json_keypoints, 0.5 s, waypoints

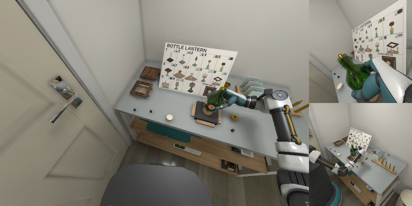R 510 -287 847, -24 89 -40, 97 26 0, 70, tips 15 7 124, 20 95 127, 4 89 125, -13 90 121, -28 102 103. Base. Head 4 46. Camera 137 0 1320, 59 5 -81, 7 -100 -1
{"arm": {"points": [538.1, -393.7, 894.4, 466.1, -299.0, 846.7, 553.2, -275.6, 846.9], "thumb": [15.0, 7.0, 124.3], "index": [20.4, 95.1, 127.3], "middle": [3.7, 89.1, 125.5], "ring": [-13.0, 90.0, 121.3], "little": [-28.1, 102.2, 103.1]}, "base": [0.0, 0.0, 0.000], "head": [0.067, 0.802]}

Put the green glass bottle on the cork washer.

{"arm": {"points": [538.0, -393.6, 854.6, 473.0, -297.1, 806.7, 546.3, -277.5, 806.9], "thumb": [19.3, 50.5, 114.4], "index": [20.4, 81.1, 129.3], "middle": [4.0, 73.4, 123.4], "ring": [-12.6, 86.6, 121.4], "little": [-28.1, 102.7, 103.1]}}
